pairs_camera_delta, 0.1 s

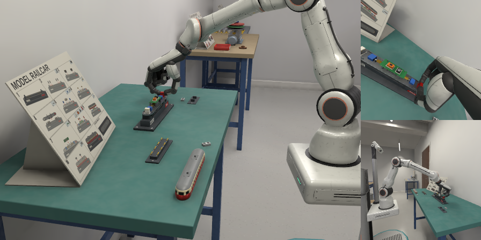R -72 -97 1550, 0 94 34, -97 -9 23, 3, tips 24 49 154, 26 81 157, 9 64 89, -14 60 80, -31 59 72. Base. Camera 485, 0 -94 -34

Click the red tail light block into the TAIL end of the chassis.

position x=+0 y=+1 z=+1 grip=-3 thumb thumb_x=+2 thumb_y=+10 thumb_z=-4 index index_x=+2 index_y=-11 index_z=-6 middle middle_x=+0 middle_y=+0 middle_z=+1 ring ring_x=+0 ring_y=+0 ring_z=+0 little little_x=+1 little_y=-1 little_z=+2 | base forward=+0 left=+0 turn_left=+0.0
